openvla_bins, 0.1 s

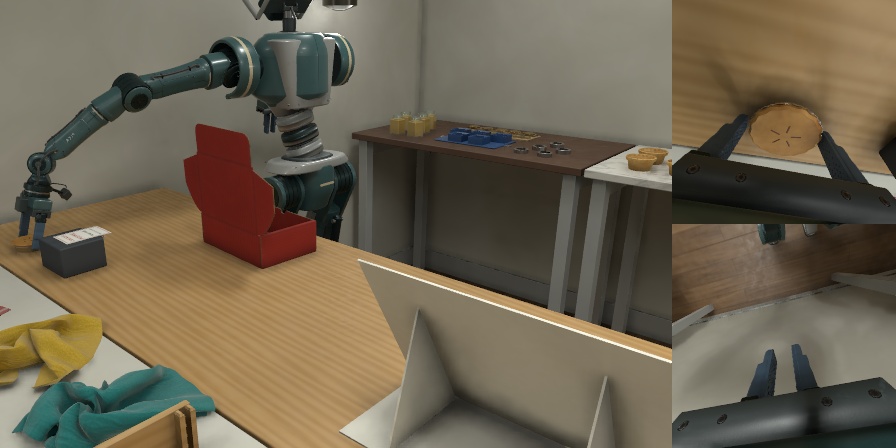R -257 -365 2367, -12 90 43, -68 24 -69, 22. L -819 44 1635, -21 97 10, 69 22 -69, 93. Base. Camera 586, -1 -95 -32

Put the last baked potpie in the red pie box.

128 128 128 128 128 128 50 128 128 128 128 128 128 208 128 128 128
